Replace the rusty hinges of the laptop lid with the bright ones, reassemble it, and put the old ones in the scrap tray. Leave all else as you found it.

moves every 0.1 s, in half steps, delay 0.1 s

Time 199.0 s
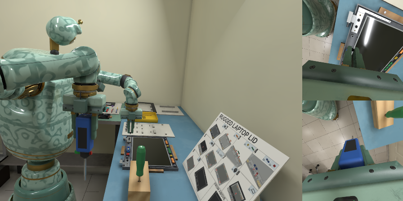C512 R456567387500600500600500495042e400525345 L481606501500600501599500517008e466547571

L503498395498506501500
L504498397498506499500
L504500397499506498500
L504504397499506498500
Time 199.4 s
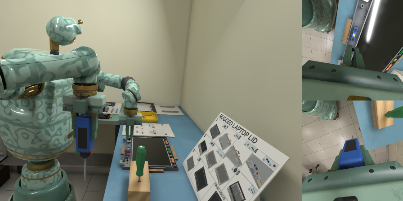C512 R457567387500600500600500495042e400525345 L482606478500600500599500513008e471548549

L504508399498506499500
L502526414498506499500
L502542435499506498500
L502548464
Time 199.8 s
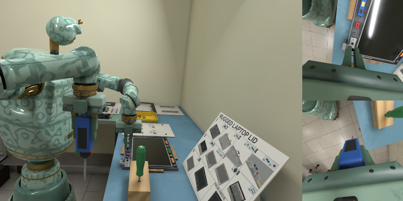C512 R456567387500600500600500495042e400525345 L483609457500600500600500509008e469549528

L503544489
L501528502498500501500
hold
hold
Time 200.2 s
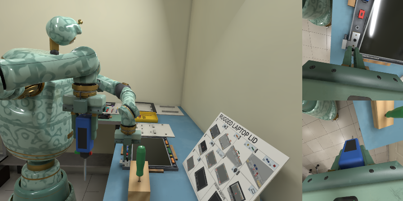C512 R457567387500600500600500495042e400525345 L483618452500600500600500507008e467554522

hold
L503510503
L505520503
L502522501
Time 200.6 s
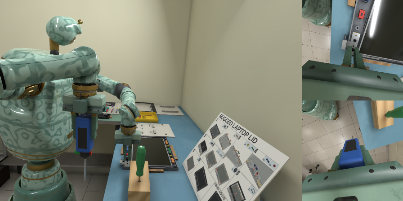C512 R456567387500600500600500495042e400525345 L483619453500600500600500507008e467554522

L500518500
L499510502
L501506502
hold
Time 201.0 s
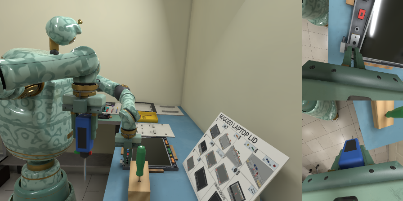C512 R456567387500600500600500495042e400525345 L484622453500600500600500507008e466556522

hold
L501496502
L501488502
L505486503
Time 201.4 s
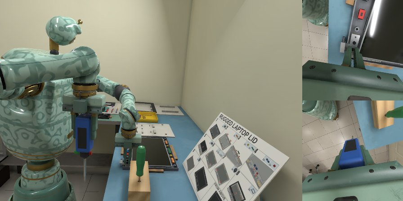C512 R456567387500600500600500495042e400525345 L484622453500600500600500507008e466556522

L507490502
L509502502
L509510502
hold
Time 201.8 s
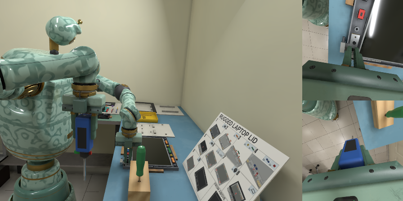C512 R456567387500600500600500495042e400525345 L484621453499600500600501507008e466556522

hold
L507492504
L507482504
L507480504
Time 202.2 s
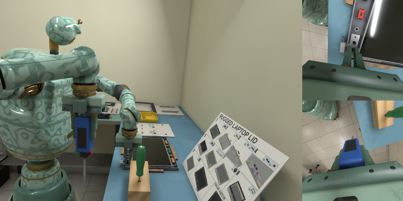C512 R456567387500600500600500495042e400525345 L484622453499600500600501507008e466556522

hold
hold
hold
L507500502
L505506503
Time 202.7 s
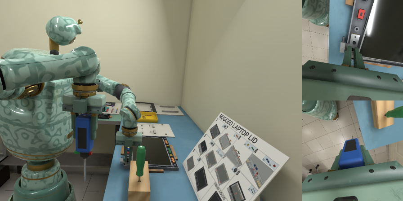C512 R456567387500600500600500495042e400525345 L484620453499600500600501507008e467555522

L505508503
L505508503
hold
hold
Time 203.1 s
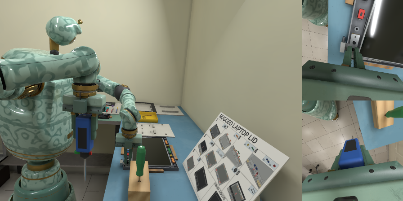C512 R456567387500600500600500495042e400525345 L484622453499600500600501507008e466556522

hold
L505490503
L505480503
L505480503
hold
